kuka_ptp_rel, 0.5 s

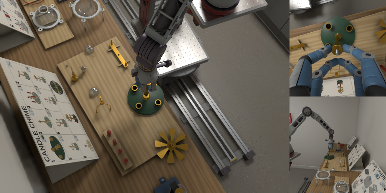R joints 60 35 99 0 46 -56, 519 -498 156, 0 0 -100, 100 -7 0, 19, tips 18 -19 146, 18 17 146, -18 5 145, -18 -4 145. Torso joints 496. Base. Camera 928 -747 1143, -34 22 -92, 39 92 7

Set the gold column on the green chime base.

PTP_REL {A1 0.00, A2 0.73, A3 0.21, A4 0.00, A5 -0.94, A6 0.01}
GRIP(4.4)
